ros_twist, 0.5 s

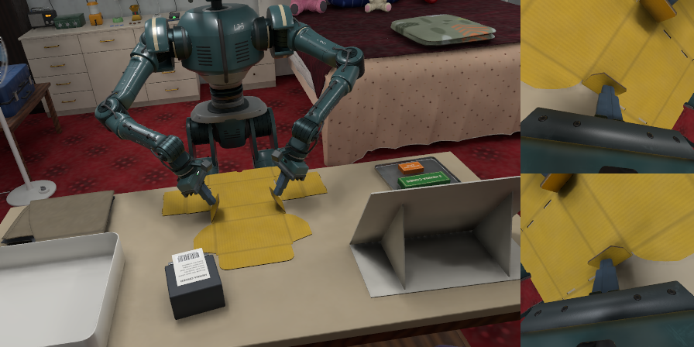R 514 -101 856, -1 42 -91, 92 -35 -18, 0. L 515 105 856, 1 -42 -91, -91 -38 17, 0. Base. Camera 1644 -45 1593, -86 8 -51, 13 99 -8

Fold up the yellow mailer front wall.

right_twist: {linear: {x: -0.041, y: -0.047, z: 0.074}, angular: {x: -0.26, y: -0.14, z: 0.43}}
right_gripper: {position: 0.000}
left_twist: {linear: {x: -0.131, y: 0.074, z: 0.023}, angular: {x: 0.21, y: -0.24, z: -0.36}}
left_gripper: {position: 0.000}
cmd_vel: {linear: {x: 0.000, y: 0.000}, angular: {z: 0.000}}
